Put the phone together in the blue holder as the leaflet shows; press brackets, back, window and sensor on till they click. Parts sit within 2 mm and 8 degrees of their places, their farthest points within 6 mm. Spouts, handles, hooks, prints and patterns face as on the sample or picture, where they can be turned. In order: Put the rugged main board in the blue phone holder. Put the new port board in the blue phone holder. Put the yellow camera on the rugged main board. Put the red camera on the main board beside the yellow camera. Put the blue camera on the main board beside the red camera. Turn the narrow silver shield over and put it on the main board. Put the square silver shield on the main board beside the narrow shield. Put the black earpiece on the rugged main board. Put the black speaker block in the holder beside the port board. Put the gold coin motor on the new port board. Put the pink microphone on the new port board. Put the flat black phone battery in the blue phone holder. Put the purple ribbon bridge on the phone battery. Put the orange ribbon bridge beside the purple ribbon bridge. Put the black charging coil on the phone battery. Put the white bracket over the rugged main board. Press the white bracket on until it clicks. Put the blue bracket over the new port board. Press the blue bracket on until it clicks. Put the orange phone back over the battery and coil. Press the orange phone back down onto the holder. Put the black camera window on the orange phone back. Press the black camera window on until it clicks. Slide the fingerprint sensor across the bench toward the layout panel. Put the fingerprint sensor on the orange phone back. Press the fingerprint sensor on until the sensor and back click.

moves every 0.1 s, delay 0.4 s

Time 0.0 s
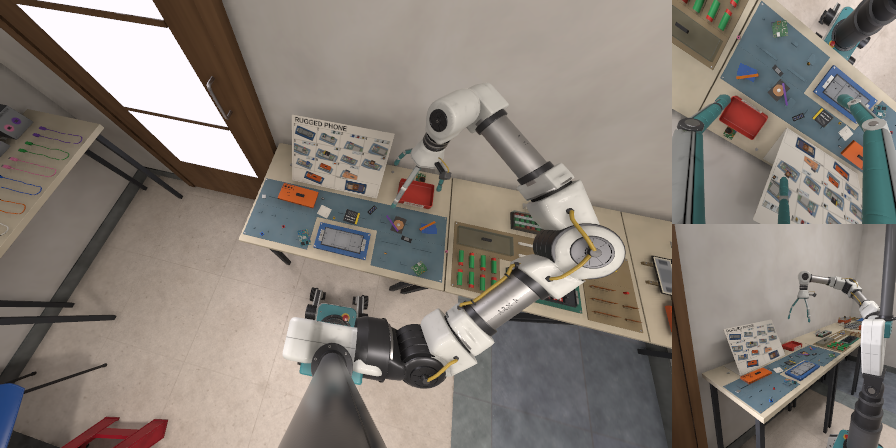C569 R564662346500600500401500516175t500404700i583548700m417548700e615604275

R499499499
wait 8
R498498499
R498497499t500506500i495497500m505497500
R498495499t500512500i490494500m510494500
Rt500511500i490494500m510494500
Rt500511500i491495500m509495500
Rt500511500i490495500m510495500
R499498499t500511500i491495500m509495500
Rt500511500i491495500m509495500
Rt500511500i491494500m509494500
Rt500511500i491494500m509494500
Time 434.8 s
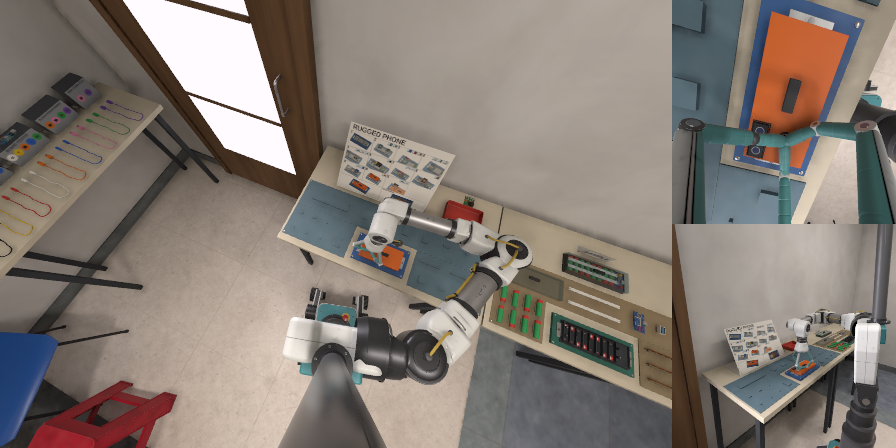C569 R538733308500600501437500422000t500497663i505504664m495504664e623659286

R498503498t500492503i504501502m496501502
R498497498t500479504i516509503m484509503
R498490498t500475504i521512503m479512503
R499485499t500477504i520511503m482511502
R498483498t500491501i508504501m493504501
R498488498t500498500
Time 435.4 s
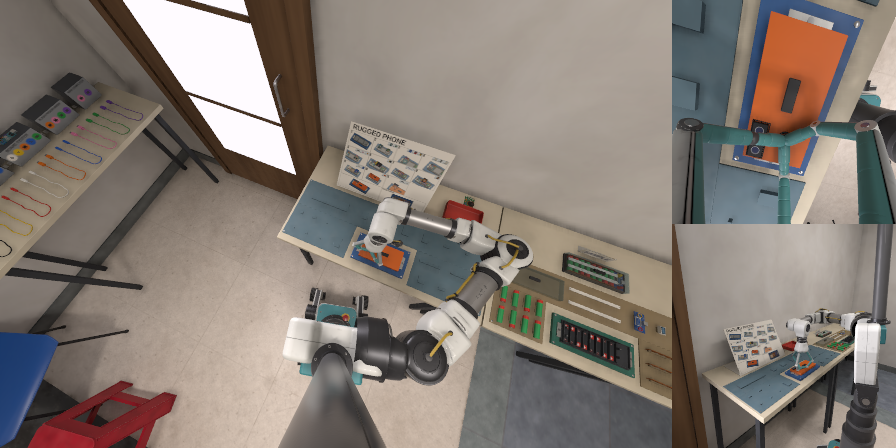C569 R537733307500600500437500422000t500494663i506504664m494503664e623658286

Rt500501500i499499500
R499497499
Ri499500500
hold
hold
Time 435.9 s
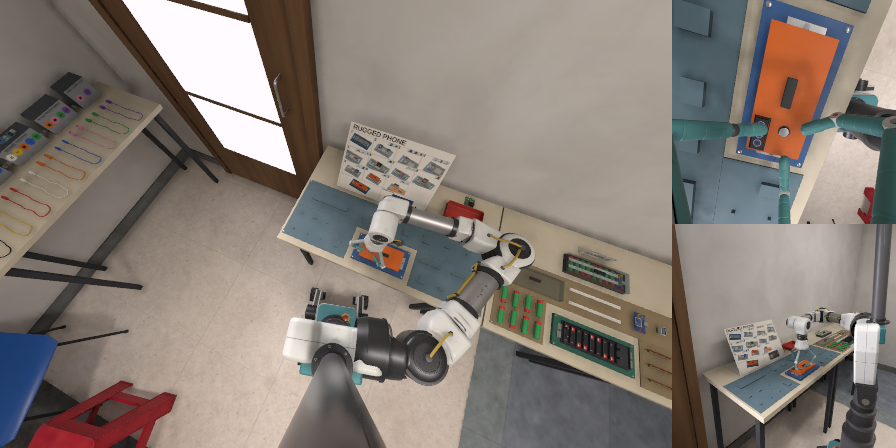C569 R537729307500600500437500422048t500470667i527515667m474515668e623656285

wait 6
R499500499
hold
hold
R499493499
R498486499
R497475497
R496466494
R493456487
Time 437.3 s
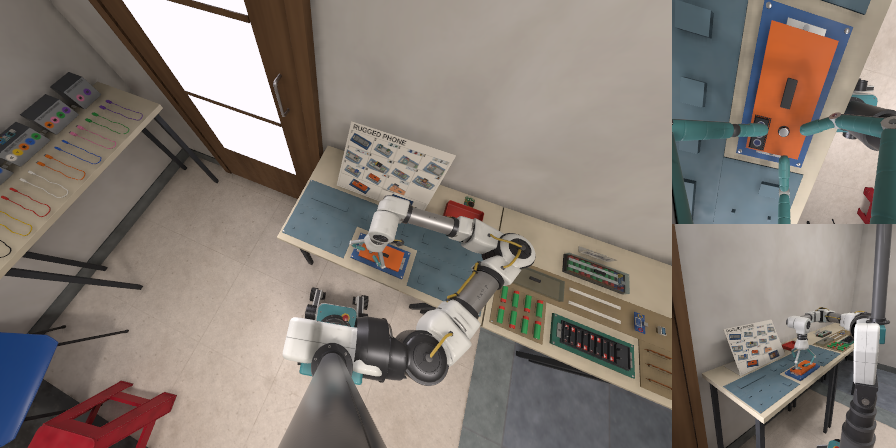C569 R537729306500600500437500422047t500470667i526515667m474515668e623656285

R491450481e497472502
R490450479e495472503
R490454480
R492465483
R494475488
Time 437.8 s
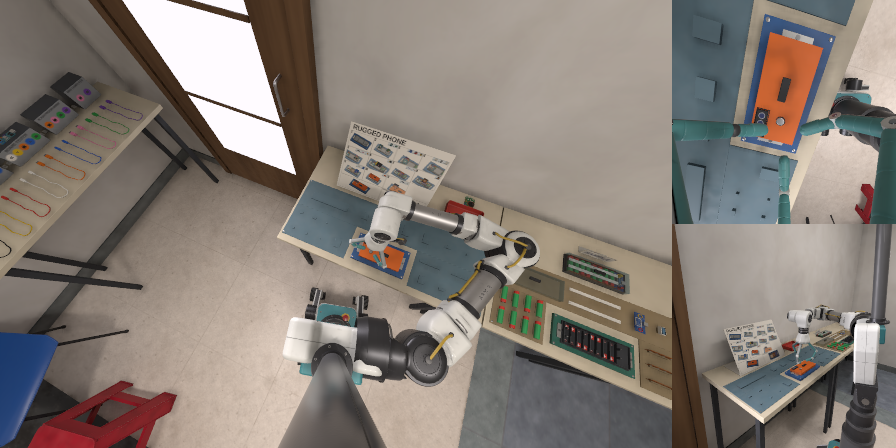C569 R536717304500600500437500422047t500470667i526515667m474515668e622651286

R496486493
hold
R499497498
hold
hold
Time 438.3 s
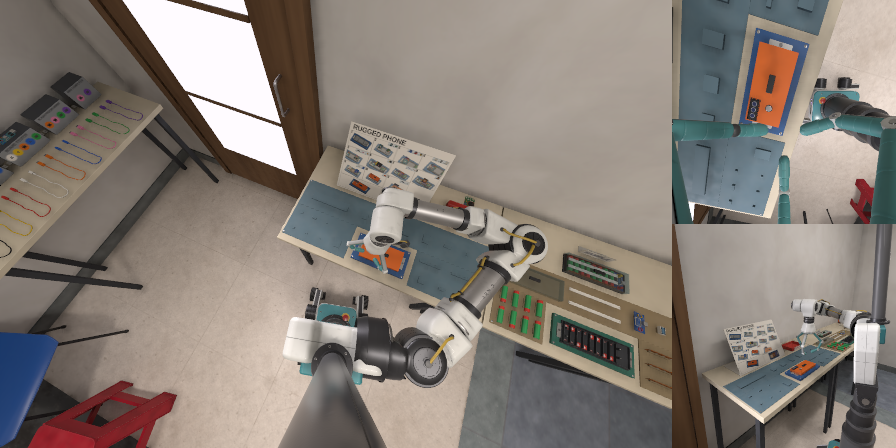C569 R533702298500600500437500422047t500470667i526515667m474515668e620642288

hold
hold
hold
hold
hold
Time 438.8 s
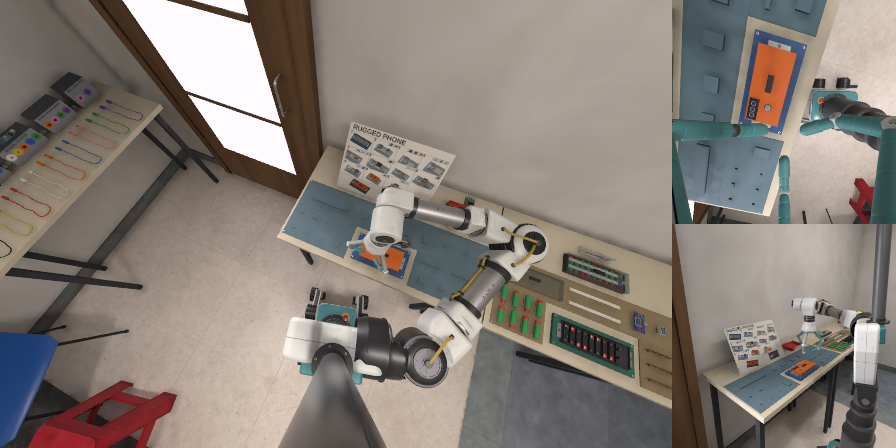C569 R533701297500600500437500422047t500470667i526515667m474515668e620641288

hold
hold
hold
hold
hold
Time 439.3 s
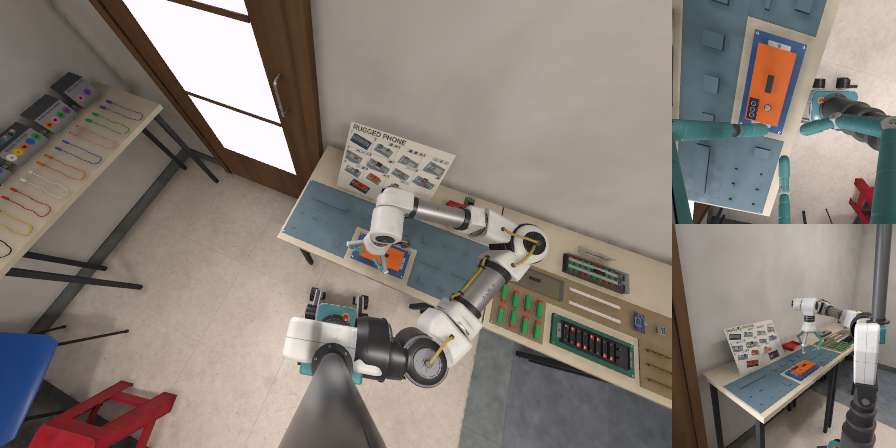C569 R533701297500600500437500422047t500470667i526515667m474515668e620641288

done
